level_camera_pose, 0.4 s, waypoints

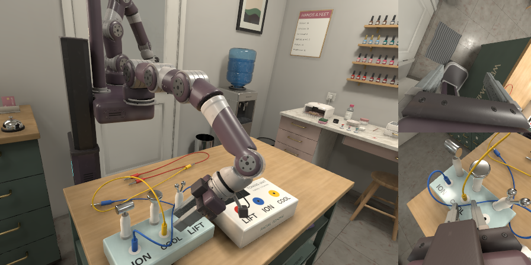R -11 403 429, -67 74 -5, -9 -1 100, 31. L -251 236 1376, 29 96 7, 82 -21 -54, 94. Base. Camera 499, 3 36 93, 100 -9 0
R497601357433574495491499600031 L437559594529596507582479446094 B500500500

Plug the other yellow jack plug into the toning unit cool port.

R507585358432573495491499600031
